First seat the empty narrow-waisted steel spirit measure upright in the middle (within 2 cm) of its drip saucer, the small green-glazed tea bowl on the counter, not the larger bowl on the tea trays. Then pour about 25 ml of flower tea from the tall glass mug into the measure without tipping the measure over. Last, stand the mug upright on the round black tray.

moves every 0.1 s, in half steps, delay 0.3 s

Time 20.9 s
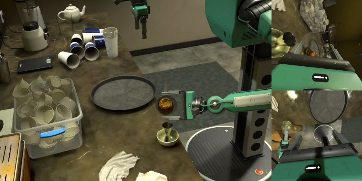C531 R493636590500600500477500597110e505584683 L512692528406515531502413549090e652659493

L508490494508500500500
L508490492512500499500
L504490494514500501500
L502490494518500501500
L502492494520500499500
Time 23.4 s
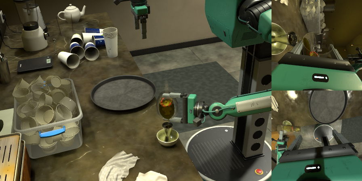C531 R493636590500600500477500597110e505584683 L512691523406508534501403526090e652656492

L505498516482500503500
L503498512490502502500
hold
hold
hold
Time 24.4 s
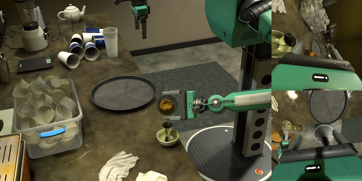C531 R494636590500600500477500597110e505584683 L513692527406517531503416554090e652659493

hold
hold
hold
L504492502506500500500
L504492498512500499500
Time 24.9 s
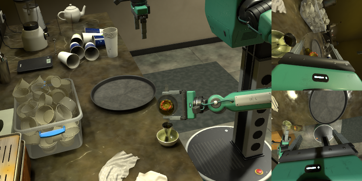C531 R493636590500600500477500597110e505584683 L513692527406517531503416554090e652659493

L502492496516500501500
L502492494518500501500
L502490494520500499500
L502490494520500499500
L502490494520500499500
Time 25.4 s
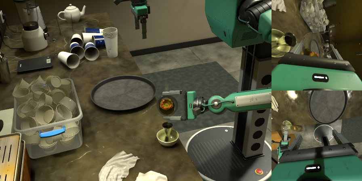C531 R493636590500600500477500597110e505584683 L513692526406515532503413548090e652658492

L502492492522500499500e492488492
L502494492520500499500e492490494
L502494494518498499500e494494496
L502492498520498499500
L504492500518500499500
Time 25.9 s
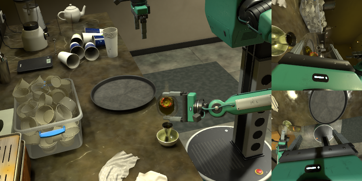C531 R494636590500600500477500597110e505584683 L513691524407510534502405531090e651655491

L504494500512502499500
L502496502
L502496504498500502500
L502496510486498503500
L503496514478498501500
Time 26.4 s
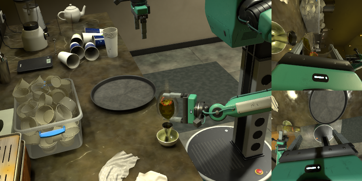C531 R494636590500600500477500597110e505584683 L513690522407507535501402520090e650654490

L505498518474500501500
L505500520474500503500
L503500520474500503500
L503500518478500501500
L503498512488502501500
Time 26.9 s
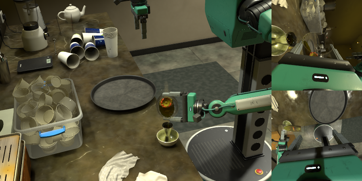C531 R494635590500600500477500597110e505584683 L513691525406513532501408540090e652657492

L504496508498502502500
hold
hold
hold
hold
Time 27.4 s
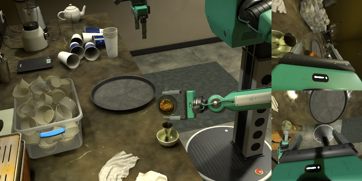C531 R493636590500600500477500597110e505584683 L513692527406517531503416554090e652658493

hold
hold
hold
hold
hold
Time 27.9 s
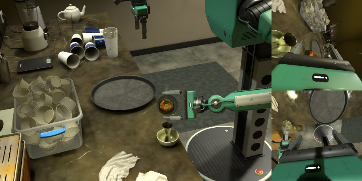C531 R493636590500600500477500597110e505584683 L513692527406516531503416554090e652658493

hold
hold
hold
hold
hold
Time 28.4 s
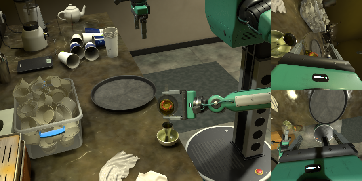C531 R493636590500600500477500597110e505584683 L513692527406516531503416554090e652658493

hold
L497492512498502502500
L491486526494504502500
L482478545488508503500
L475474563482512505500
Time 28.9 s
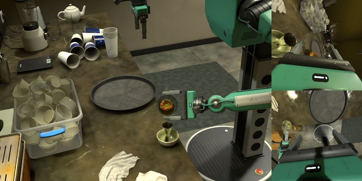C531 R493636590500600500477500597110e505584683 L513692527406516531503416554090e652658493

L467468577476516505500
L464464586474518507500
L464464586472518507500e421488483
L464466586472518505500e413492490
L464468586474518505500
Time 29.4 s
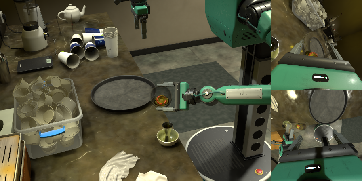C531 R493636590500600500477500597110e505584683 L505687543409520537512428569090e638658489

L460472590474520509500
L456480594472520511500
L454488594472520511500
L452496596475520513500e397514524
L448502596477522515500e395514532
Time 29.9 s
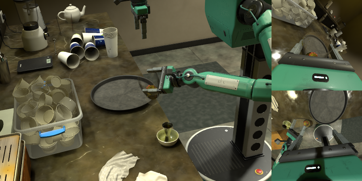C531 R494635590500600500477500597110e505584683 L495680563414525545528449582090e620658488

L448504596477522515500e394508539
L450504596475522515500e394496541
L452508592477520513500e398488542
L457510582478518511500e410488544
L467516563482516511500e432494539
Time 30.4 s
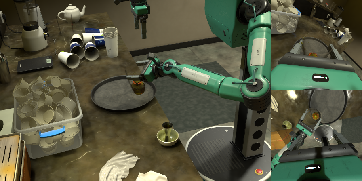C531 R493636590500600500477500597110e506584683 L479681591421527555551479584090e586661498

L478524545488510507500e453500530
L491526522494504502500e477506519
L500522508e493512512
L504514502e500510506
L502506502500500500500e498504504
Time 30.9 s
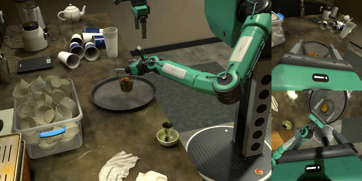C531 R493636590500600500477500597110e506584682 L469687609426530560563498578090e571661506

Le496500502
L502498502498500500520
hold
hold
hold
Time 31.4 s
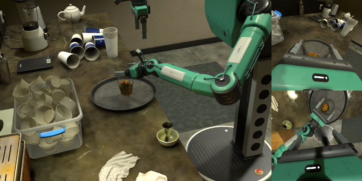C531 R494636590500600500477500597110e506584683 L469690609426531561563499577090e571662507

hold
hold
L502500504
hold
L504496500
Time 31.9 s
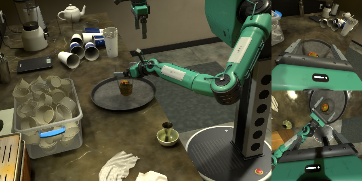C531 R494636590500600500477500597110e506584682 L469690609426531560563500577110e571662507

L512494495
L521490487
L537484472
L552478462
L564474451
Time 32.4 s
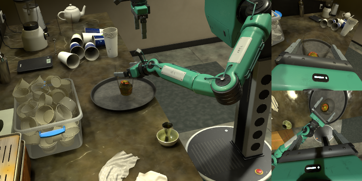C531 R493636590500600500477500597110e506584682 L470690608426531560563500577110e573661505

L566474449e566470455
L560476455e562472461
L549480466
L533486479
L518492489
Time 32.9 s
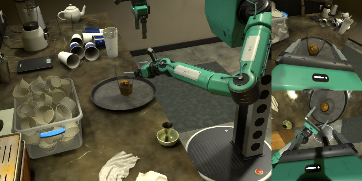C531 R494635590500600500477500597110e505584683 L485684595426531560563500578110e589654494

L508496498
hold
hold
hold
hold
